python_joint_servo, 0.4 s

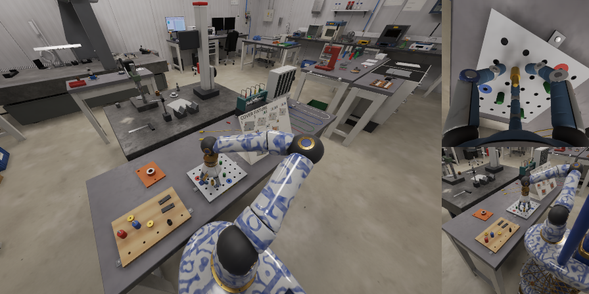R joints 89 61 91 130 -67 72 39, 370 -133 42, 0 0 -100, 100 -3 0, 39, tips 0 -27 146, 24 14 146, -24 14 146. Torso joints 525. Base. Camera 5 99 685, 57 -45 -68, -62 -79 0
arm.servo_j([1.562, 1.064, 1.581, 2.270, -1.167, 1.259, 0.681])
arm.gripper.move(0.039)
arm.move_thumb(0.000, -0.027, 0.146)
arm.move_index(0.024, 0.014, 0.146)
arm.move_middle(-0.024, 0.014, 0.146)
torso.move(0.525)
base.move(0.000, 0.000, 0.000)

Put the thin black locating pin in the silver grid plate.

arm.servo_j([1.586, 1.005, 1.747, 2.236, -1.020, 1.353, 0.675])
arm.gripper.move(0.040)
arm.move_thumb(0.000, -0.028, 0.146)
